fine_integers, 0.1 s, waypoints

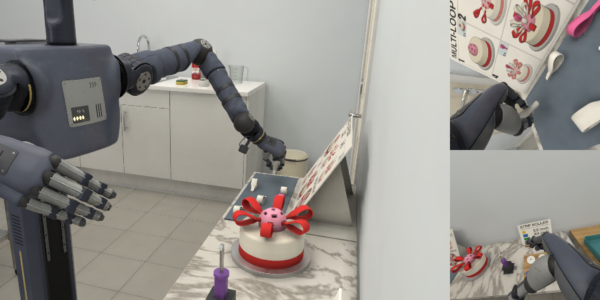R 480 -342 320, 7 76 -64, 100 -9 0, 96, tips 15 -12 123, 21 106 124, 4 106 125, -13 107 122, -28 104 102. L 401 610 58, -11 48 -87, -97 -23 0, 3, tips 16 -34 124, 16 -59 126, 6 -45 64, -10 -41 58, -21 -41 52. Base. Camera 928 -715 545, -47 84 -29, 87 49 2
48001,-34228,32013,-17905,-16321,-8358,9600,1497,-1212,12304,2108,10572,12421,397,10637,12530,-1253,10674,12161,-2814,10439,10221,40087,61048,5762,-21648,17158,5770,285,1591,-3420,12428,1588,-5921,12558,643,-4489,6426,-986,-4138,5764,-2137,-4116,5230,0,0,0

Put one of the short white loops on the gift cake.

47981,-34188,32078,-17988,-16239,-8206,9600,1492,-1200,12307,2112,10562,12425,393,10631,12533,-1256,10666,12164,-2815,10434,10224,40470,60218,7261,-21559,17245,5758,0,1698,-4189,12225,1642,-5329,12400,639,-4497,6421,-951,-4009,5851,-2084,-4112,5226,0,6,1
